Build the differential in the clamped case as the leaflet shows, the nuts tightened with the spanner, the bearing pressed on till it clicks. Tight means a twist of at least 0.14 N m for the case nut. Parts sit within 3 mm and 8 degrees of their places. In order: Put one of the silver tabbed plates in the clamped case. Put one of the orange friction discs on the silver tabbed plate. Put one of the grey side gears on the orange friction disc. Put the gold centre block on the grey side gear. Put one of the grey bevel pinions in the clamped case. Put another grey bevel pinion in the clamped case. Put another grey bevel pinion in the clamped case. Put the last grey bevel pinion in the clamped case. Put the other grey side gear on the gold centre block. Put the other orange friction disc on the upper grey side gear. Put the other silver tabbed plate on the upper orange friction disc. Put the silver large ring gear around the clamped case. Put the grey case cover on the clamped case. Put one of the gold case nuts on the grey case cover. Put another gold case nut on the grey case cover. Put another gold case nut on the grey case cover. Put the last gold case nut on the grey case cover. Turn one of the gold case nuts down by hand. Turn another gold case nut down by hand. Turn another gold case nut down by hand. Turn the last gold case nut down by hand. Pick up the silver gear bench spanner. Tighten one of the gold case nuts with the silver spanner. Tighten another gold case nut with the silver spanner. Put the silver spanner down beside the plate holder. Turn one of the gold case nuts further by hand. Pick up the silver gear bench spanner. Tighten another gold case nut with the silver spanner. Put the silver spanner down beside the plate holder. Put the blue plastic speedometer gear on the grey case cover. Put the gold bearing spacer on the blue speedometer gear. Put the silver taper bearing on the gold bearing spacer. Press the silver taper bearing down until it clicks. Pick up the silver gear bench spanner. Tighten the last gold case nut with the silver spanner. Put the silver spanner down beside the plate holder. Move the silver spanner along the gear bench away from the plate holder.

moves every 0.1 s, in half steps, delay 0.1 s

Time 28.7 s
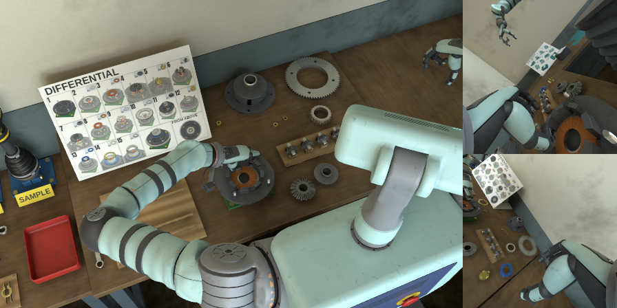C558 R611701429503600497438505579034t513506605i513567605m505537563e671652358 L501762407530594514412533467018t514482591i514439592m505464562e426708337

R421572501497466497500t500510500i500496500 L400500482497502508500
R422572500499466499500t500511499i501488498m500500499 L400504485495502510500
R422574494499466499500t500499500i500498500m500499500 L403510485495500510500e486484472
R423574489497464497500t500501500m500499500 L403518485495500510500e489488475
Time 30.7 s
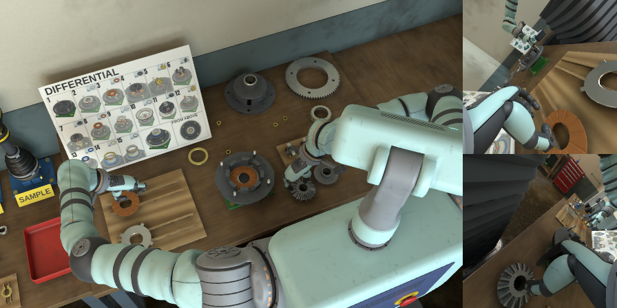C558 R540778398519598507408520466019t513517604i513561605m505537563e622713416 L424782396509600503407509465018t514482591i514439592m505464562e425714327

hold
hold
hold
hold
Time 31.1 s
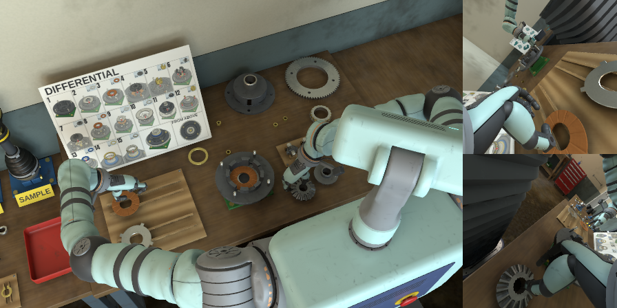C558 R540778398519598507408521466019t513517604i513561605m505537563e622713416 L425782396508600503407509465018t514482591i514439592m505464562e425714327

hold
R503496497 L504496499
L506496500
hold
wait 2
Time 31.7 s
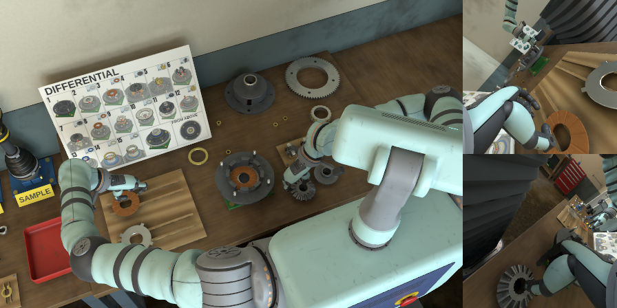C558 R540778398519598507408520466019t513517604i513561605m505537563e622713416 L425782396508600503407509465018t514482591i514439592m505464562e425714327

R501508499
R501522499
R500530497501502501500
R500532497
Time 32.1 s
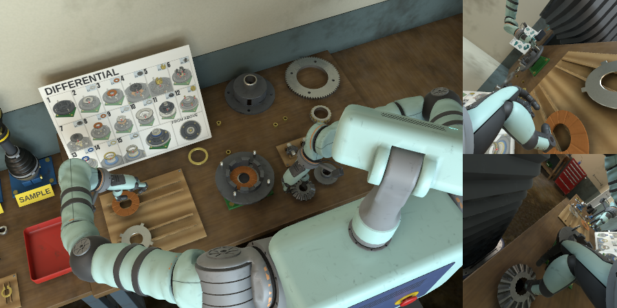C558 R540783398519598507408520467019t513517604i513561605m505537563e622716415 L425782396508600503407509465018t514482591i514439592m505464562e425714327

R500526497
R501518499
hold
R503500497
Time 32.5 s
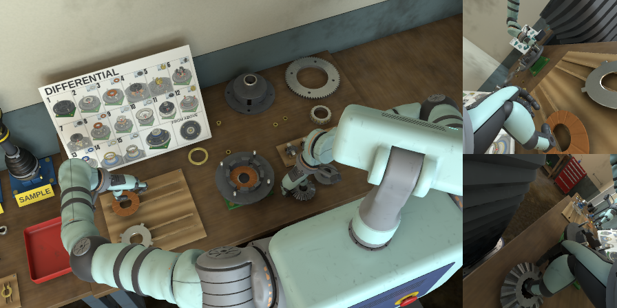C558 R540787398519598507408520467019t513517604i513561605m505537563e621718414 L425782396508600503407509465018t514482591i514439592m505464562e425714327

hold
hold
Rt500503500i500498500
Rt500506500i500496500
Ri500496500
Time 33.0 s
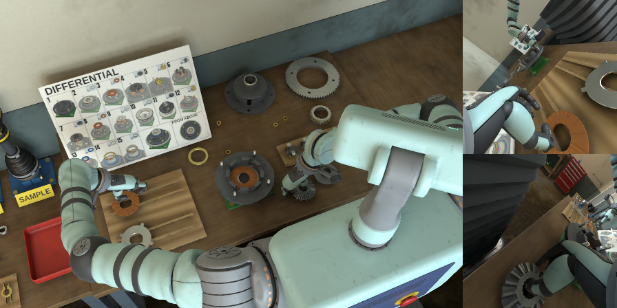C558 R540787398519598507408520467016t513520605i513559605m505537563e621719414 L425782396508600503407509465018t514482591i514439592m505464562e425714327

Rt500505500i500495500
Rt500499500i500495500
Ri500497500
Rt500507498i500495498m500500499
R503498500t501514497i502489497m500500497
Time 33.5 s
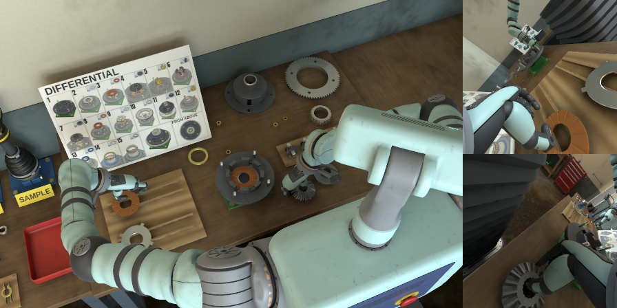C558 R540787398519598507408520467013t513521605i513555605m505537563e621719414 L425782396508600503407509465018t514482591i514439592m505464562e425714327

Rt501518495i502485495
Rt501516496m500500497
Ri502484495m500500497
hold
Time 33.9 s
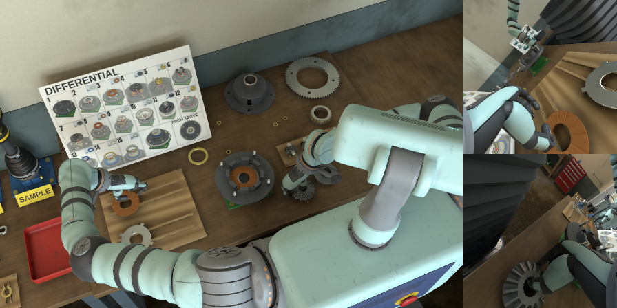C558 R540787398519598507408520467009t513524604i513555605m505537559e622719414 L425782396508600503407509465018t514482591i514439592m505464562e425714327

Rm500500497
R501496499
R501484499
R500470500m500500498
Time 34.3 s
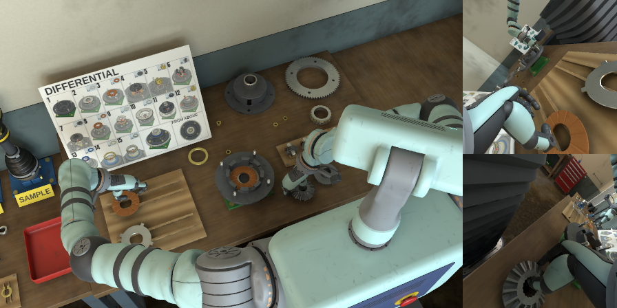C558 R540786398519598507408520467003t513527604i514549604m506537556e622718414 L425782396508600503407509465018t514482591i514439592m505464562e425714327

R492448500t502514496m500500498
R480428502500500503500m500500498
R473408503498500504500m500501498
R464400505498500504500
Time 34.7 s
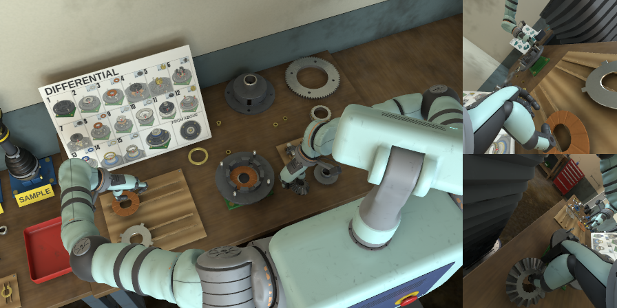C558 R536772399517598507407518467001t513529604i514547603m506537554e619710418 L425782396508600503407509465018t514482591i514439592m505464562e425714327

R446412508497500505500
R426432510497500508500
R410460513497500511500
R400486514495500512500
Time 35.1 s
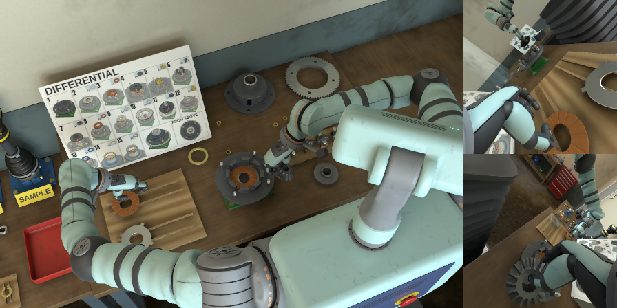C558 R520758401511599505407512466001t513529604i514547603m506538553e607703422 L425782396508600503407509465018t514482591i514439592m505464562e425714327

R399500516495500515500
R409508515496500514500
R441518510498500510500
R476526503
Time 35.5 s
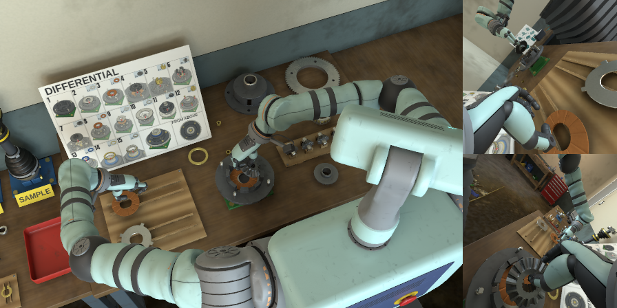C558 R500760404503600501406504466001t513529604i514547603m506538553e593709419 L425782396508600503407509465018t514482591i514439592m505464562e425714327

R497518500
R503504500
hold
hold
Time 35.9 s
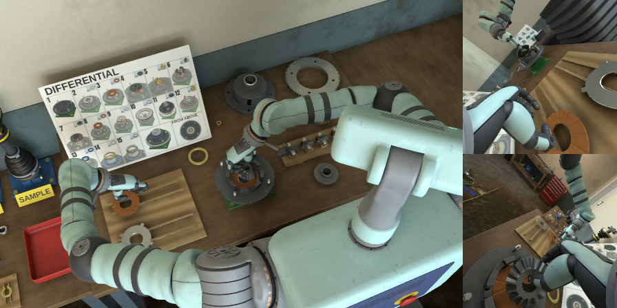C558 R499763405502600501406503466001t513529604i514547603m506538553e592711419 L425782396508600503407509465018t514482591i514439592m505464562e425714327

hold
R503500497503500495500
R503506497506500486500
R504510499508500479500
R504512499507500475500
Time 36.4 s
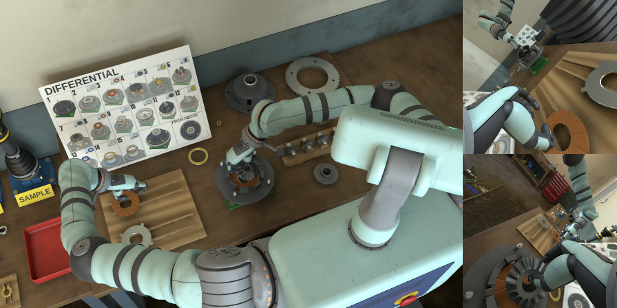C558 R500765405509599504407510466001t513529604i514547603m506538553e588708419 L425782396508600503407509465018t514482591i514439592m505464562e425714327

R501512499507500475500
R501514499508500476500
R503516497506500486500
R503516497503500495500
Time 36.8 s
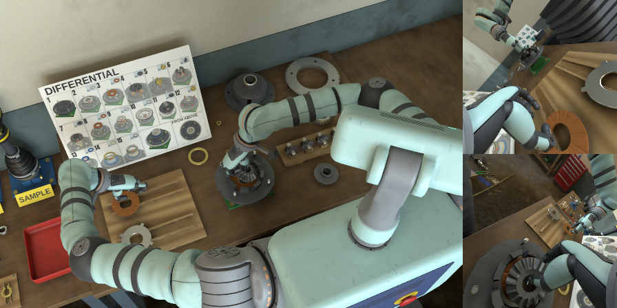C558 R500769405527596509410528467001t513529604i514548603m506538553e580706417 L425782396508600503407509465018t514482591i514439592m505464562e425714327

R504516499
R504514499
hold
Rt502513495i501492498
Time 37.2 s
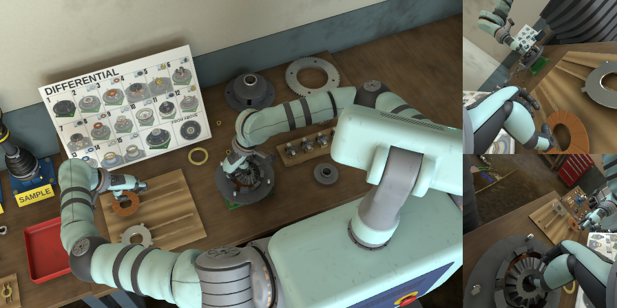C558 R501773405528595510410530467001t513529604i514548603m506538553e580708417 L425782396508600503407509465018t514482591i514439592m505464562e425714327

hold
R501496499
Rt501509497i501493498
R504496499t500503499i500497499
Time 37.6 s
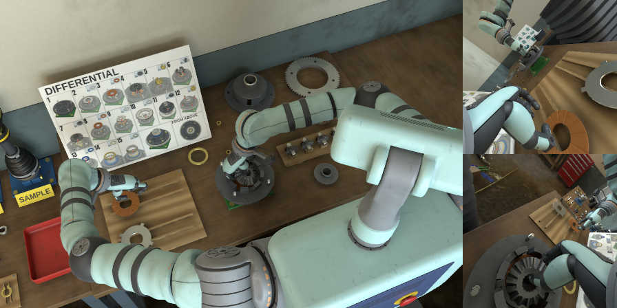C558 R501773405528596510410530467001t514530603i514549604m506538553e580708417 L425782396508600503407509465018t514482591i514439592m505464562e425714327

R506496500t500499500i500500499
Rt500499500i500501500
Rt500498500i500502500
Rt500498500i500502500
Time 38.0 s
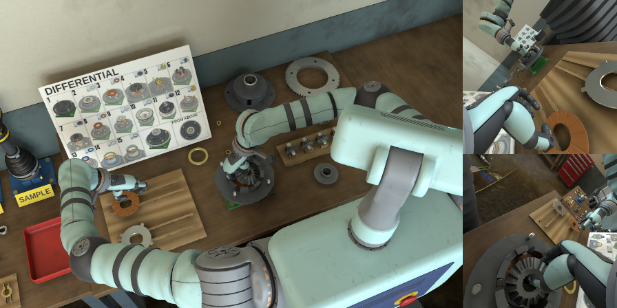C558 R501773405528596510410530467004t514528604i513551604m506538553e580708417 L425782396508600503407509465018t514482591i514439592m505464562e425714327

Rt500493500i500506500m500500501
Rt500490501i500511501m500500503
Ri500512501m500500505
Ri499513501m500500505
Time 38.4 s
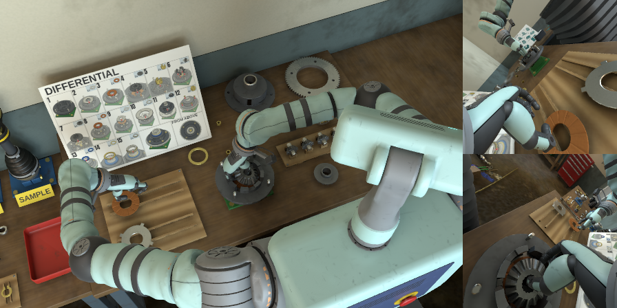C558 R501773405528595510410530467014t513520604i513556604m506538555e580708417 L425782396508600503407509465018t514482591i514439592m505464562e425714327

Rt499497500i499513501m500500505
R499498496i499512501m500499504
Ri499512500m500499503
Ri499513500
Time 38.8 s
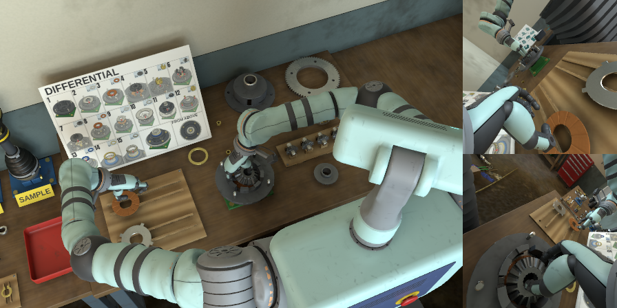C558 R502773405528596510410529467019t513517604i513560605m506537561e580708417 L425782396508600503407509465018t514482591i514439592m505464562e425714327

Rt500498500
R496494496i499514500
R495488494
R492484494i499514499
R492482494
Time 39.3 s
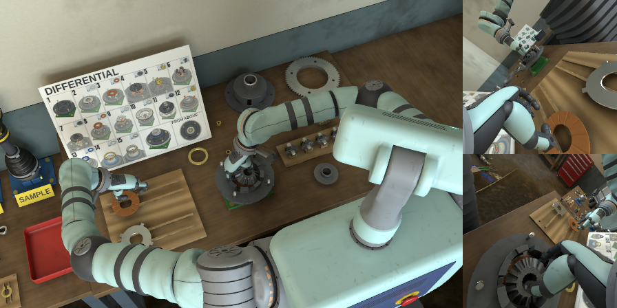C558 R501771405528596510410529467022t513516604i513564605m506536562e580707417 L425782396508600503407509465018t514482591i514439592m505464562e425714327

R495480494
R497474494i499510500
R499468496t500501500i499508500
R504468499i500500501
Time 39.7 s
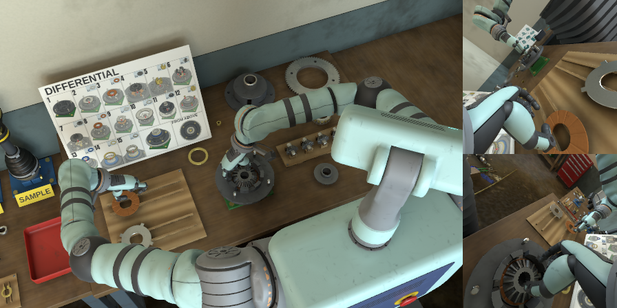C558 R500766405528596510410530467027t513516604i512574605m506536562e579704418 L425782396509600503407509465018t514482591i514439592m505464562e425714327

R506480500i501491500
Ri501490500
R504496499i500492500
Ri500496500
